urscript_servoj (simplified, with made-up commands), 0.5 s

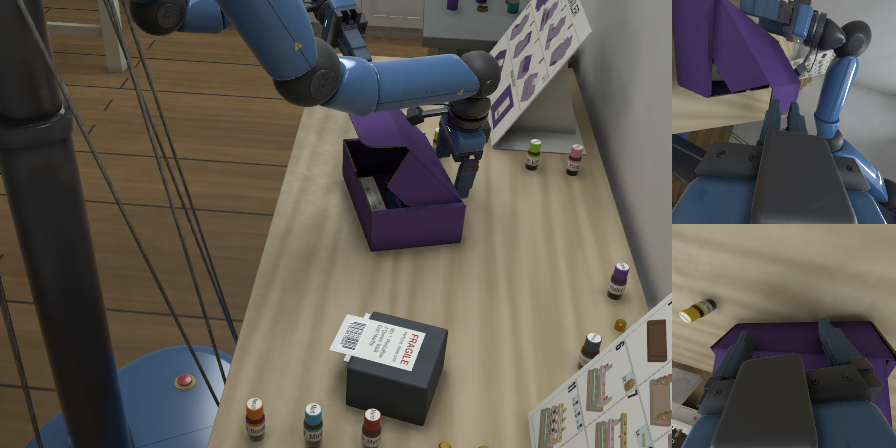R joints -8 23 61 14 -80 15, 569 -93 69, 4 24 -97, -15 -96 -24, 94. L joints 9 2 95 68 -98 3, 454 69 230, 4 -92 -38, 0 -38 92, 14. Torso joints 814. Base. Camera -112 -1176 851, 32 75 -58, 93 -37 2
right: servoj([-0.1418, 0.3979, 1.0605, 0.2382, -1.3910, 0.2651])
right: rq_move(1)
left: servoj([0.1588, 0.0337, 1.6496, 1.1865, -1.7170, 0.0474])
left: rq_move(218)
set_torso([0.814])
set_base([0.000, 0.000, 0.0000])

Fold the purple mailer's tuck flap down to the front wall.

right: servoj([-0.1423, 0.3958, 1.0653, 0.2376, -1.3923, 0.2662])
left: servoj([-0.1657, -0.0125, 1.9503, 0.8100, -1.5654, 0.3163])
set_base([0.000, 0.000, -0.0002])
